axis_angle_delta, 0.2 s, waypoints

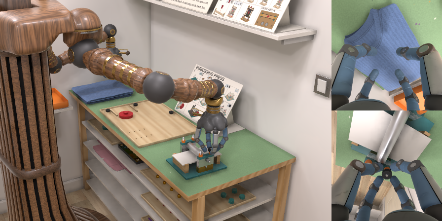R 499 -579 119, 0 0 -100, 86 -50 0, 32, tips 0 -26 179, 26 0 178, 0 25 179, -26 0 179. L 665 507 137, 0 0 -100, 0 -100 0, 70, tips 0 45 179, 45 0 179, 0 -45 179, -45 0 179. Base. Camera -706 -1751 1030, 57 71 -40, 78 -62 1

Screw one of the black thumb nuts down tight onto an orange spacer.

right position: 0.0 0.0 0.0; rotation: 0.01 -0.01 1.00 23.0; gripper: 3.2; thumb: 0.0 0.0 0.0; index: 0.0 0.0 0.1; middle: 0.0 0.1 0.0; ring: 0.0 0.0 0.0
left position: 0.0 0.0 0.0; gripper: 7.0; thumb: 0.0 0.0 0.0; index: 0.0 0.0 0.0; middle: 0.0 0.0 0.0; ring: 0.0 0.0 0.0
base: 0.0 0.0 0.0
